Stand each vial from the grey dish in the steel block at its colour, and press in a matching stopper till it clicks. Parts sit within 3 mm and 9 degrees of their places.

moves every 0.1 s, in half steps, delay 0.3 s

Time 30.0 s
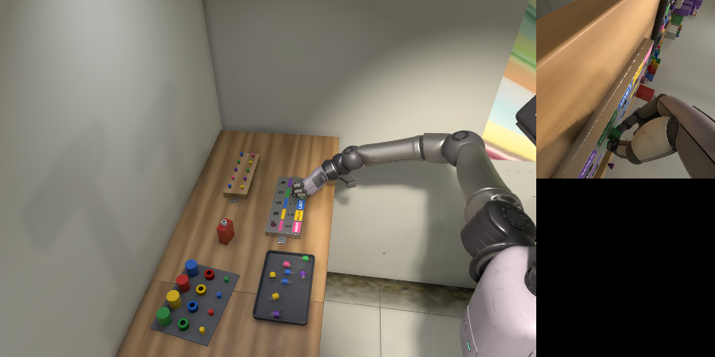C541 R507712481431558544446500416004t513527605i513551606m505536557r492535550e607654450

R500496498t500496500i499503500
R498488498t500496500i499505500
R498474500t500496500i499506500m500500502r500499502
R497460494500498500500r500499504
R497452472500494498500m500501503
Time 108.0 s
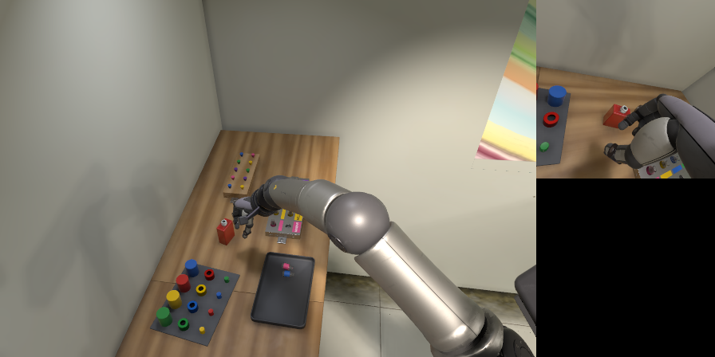C541 R472689424479597485444500583013t513521605i513557606m506536562r492534555e527610356

hold
R502498498e489506494
Re472516479
Re455528465
Re446540459
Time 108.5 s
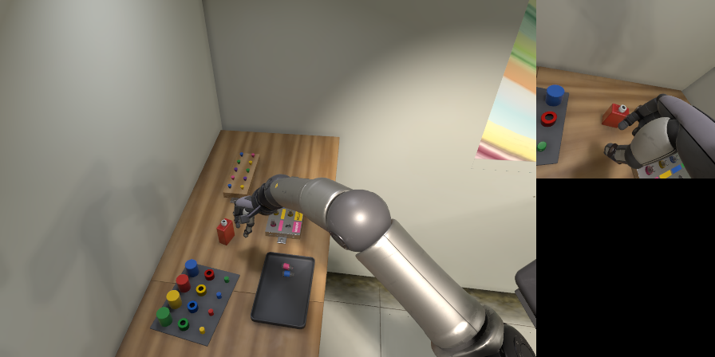C541 R472689425479597485444500583013t513521605i513557606m506536562r492534555e527610356

Re444548457
Re444556457
Re451556464
hold
hold
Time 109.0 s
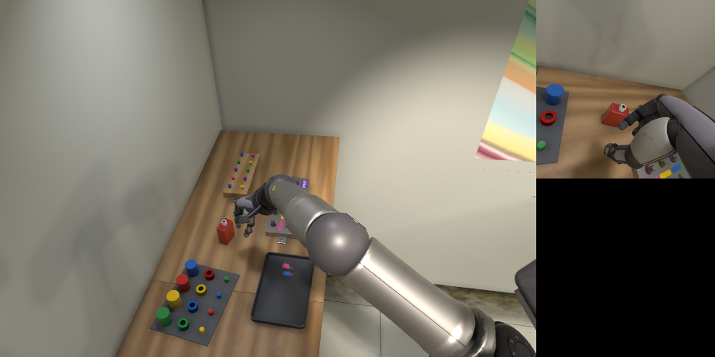C541 R472689425479597485444501583013t513521605i513557606m506536562r492534555e516618348

hold
hold
R504496497500502500500t500502500i500498500
R515486493497512505500t500504499i500495499
R530476488494522511500t501508498i501491498m500500498r500500498
R549482481493532518500t500501500i500499500m500500501r500500501
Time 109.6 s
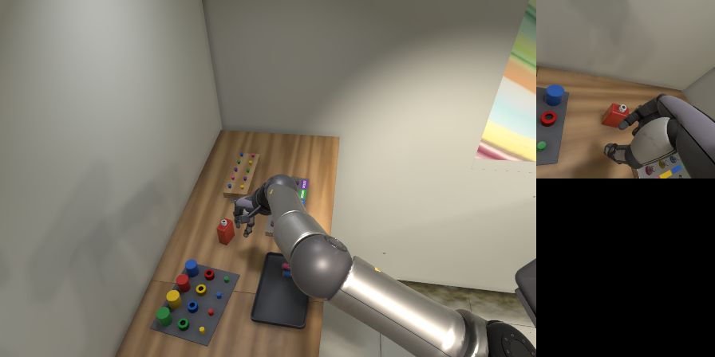C541 R472689425479597485444500583013t513521605i513557606m506536562r492534555e512623345

R563496477491538520500r500500501
R570514473491540520500
R570524473491542520500
R568532474494542521500e500490478
R568536474494542521500e494500479
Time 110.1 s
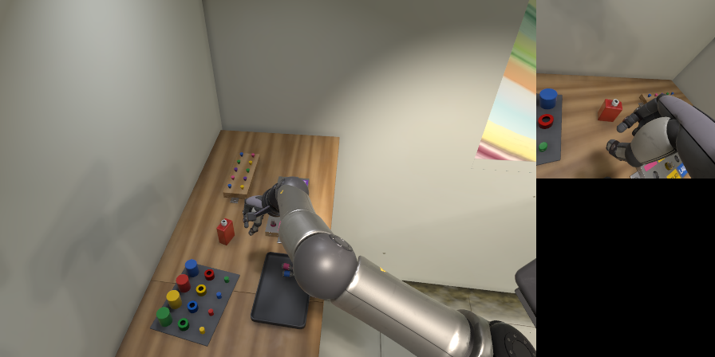C541 R479687422467593486459500591008t513524604i513554606m506536562r492534556e514616340

R566540474496542521500e488512480
R563544475496540523500e482522481
R559548475498542523500
R553552476500542522500
R543556480502540520500
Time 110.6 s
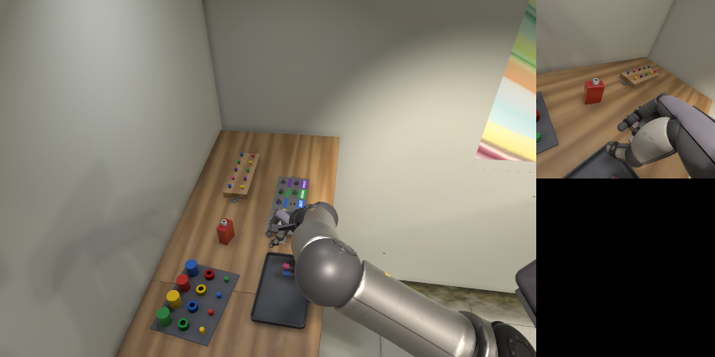C541 R492693417450586494488500599009t513523605i513554606m506536563r492534556e513616335

R536554484504536520500
R523540490502524514500
R513522494501514508500
hold
R502500498
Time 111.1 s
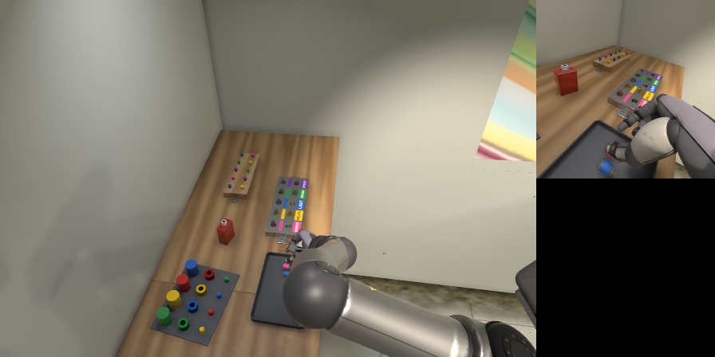C541 R501704414438578509515500599009t513523605i513555606m506536563r492534556e508625332

hold
hold
R494504489492500501500
R490512477484500503500
R485520472478500504500
R485526472478500504500
